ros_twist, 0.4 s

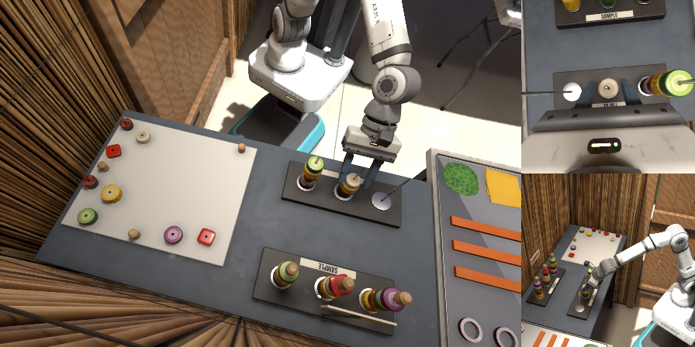R 482 458 97, 49 20 -85, 39 -92 1, 48. Camera 857 415 665, -39 -22 -89, -60 80 6

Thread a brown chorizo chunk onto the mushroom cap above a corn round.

twist: {linear: {x: -0.047, y: -0.065, z: 0.088}, angular: {x: 0.00, y: 0.00, z: -0.04}}
gripper: {position: 0.045}
